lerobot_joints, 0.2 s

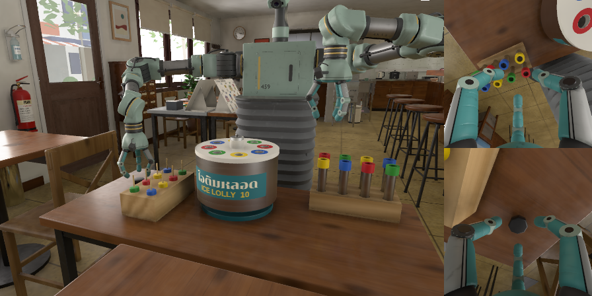R joints 88 76 -114 104 -118 76 -77, 391 -464 778, 0 1 -100, -7 -100 -1, 63, tips 0 -40 146, 34 20 147, -34 20 147. L joints 101 44 -86 123 -116 117 -48, 399 179 1009, 0 0 -100, 2 -100 0, 56, tips 0 36 146, 31 -18 147, -31 -18 146. Torso joints 332. Base. Camera 1276 107 1129, -93 -26 -25, -27 96 -1
{"right_j1.pos": 87.8, "right_j2.pos": 75.6, "right_j3.pos": -114.3, "right_j4.pos": 103.7, "right_j5.pos": -118.3, "right_j6.pos": 75.7, "right_j7.pos": -77.4, "right_grip.pos": 44, "right_thumb_x.pos": 0.0, "right_thumb_y.pos": -39.6, "right_thumb_z.pos": 146.4, "right_index_x.pos": 34.2, "right_index_y.pos": 19.9, "right_index_z.pos": 146.5, "right_middle_x.pos": -34.0, "right_middle_y.pos": 20.0, "right_middle_z.pos": 146.5, "left_j1.pos": 101.1, "left_j2.pos": 43.7, "left_j3.pos": -85.7, "left_j4.pos": 123.0, "left_j5.pos": -116.4, "left_j6.pos": 117.5, "left_j7.pos": -48.1, "left_grip.pos": 39, "left_thumb_x.pos": 0.0, "left_thumb_y.pos": 36.1, "left_thumb_z.pos": 146.4, "left_index_x.pos": 31.2, "left_index_y.pos": -17.9, "left_index_z.pos": 146.7, "left_middle_x.pos": -31.0, "left_middle_y.pos": -18.0, "left_middle_z.pos": 146.3, "t1.pos": 332.3, "forward.pos": 0.0, "left.pos": 0.0, "turn_left.pos": 0.0}

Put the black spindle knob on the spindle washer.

{"right_j1.pos": 84.2, "right_j2.pos": 74.3, "right_j3.pos": -114.7, "right_j4.pos": 102.3, "right_j5.pos": -118.8, "right_j6.pos": 71.6, "right_j7.pos": -75.1, "right_grip.pos": 38, "right_thumb_x.pos": 0.0, "right_thumb_y.pos": -34.6, "right_thumb_z.pos": 146.4, "right_index_x.pos": 30.5, "right_index_y.pos": 17.1, "right_index_z.pos": 146.5, "right_middle_x.pos": -30.3, "right_middle_y.pos": 17.2, "right_middle_z.pos": 146.5, "left_j1.pos": 101.1, "left_j2.pos": 43.7, "left_j3.pos": -85.7, "left_j4.pos": 123.0, "left_j5.pos": -116.4, "left_j6.pos": 117.5, "left_j7.pos": -48.1, "left_grip.pos": 40, "left_thumb_x.pos": 0.0, "left_thumb_y.pos": 36.4, "left_thumb_z.pos": 146.2, "left_index_x.pos": 31.4, "left_index_y.pos": -18.1, "left_index_z.pos": 146.7, "left_middle_x.pos": -30.8, "left_middle_y.pos": -18.2, "left_middle_z.pos": 146.4, "t1.pos": 332.3, "forward.pos": -0.1, "left.pos": -0.1, "turn_left.pos": 0.0}
